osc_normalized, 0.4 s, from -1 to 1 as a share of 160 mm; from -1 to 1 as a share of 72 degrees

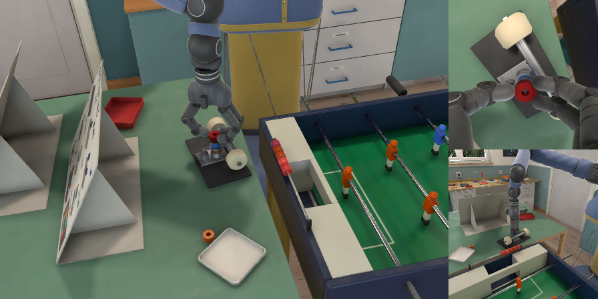R 749 -176 833, 1 0 -100, 26 97 1, 23, tips 0 -23 157, 15 21 160, -15 23 159. Base. Camera 1699 -81 1576, -77 -6 -64, -2 100 -6

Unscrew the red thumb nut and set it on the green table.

[0.011, 0.002, -0.001, -0.006, -0.005, 0.520, 0.90, 0.000, 0.014, -0.002, 0.000, -0.010, -0.004, 0.000, -0.011, -0.001, 0.000, 0.000, 0.000]
